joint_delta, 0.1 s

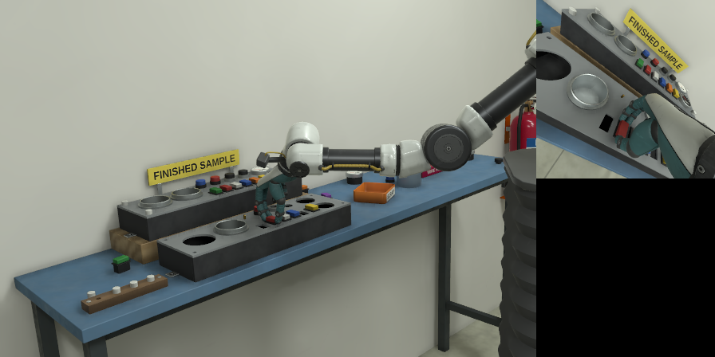R joints 44 -10 48 -34 -66 49, 661 -191 78, 1 0 -100, 80 -60 0, 26, tips 15 27 124, 24 68 125, 6 69 125, -10 43 56, -22 41 51. Torso joints 442. Base. Camera 287 1195 535, 26 -94 -24, -97 -25 -6

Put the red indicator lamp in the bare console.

R500501479498515511485t506542479i498477492m499479491r500500500l500500500 B500500500
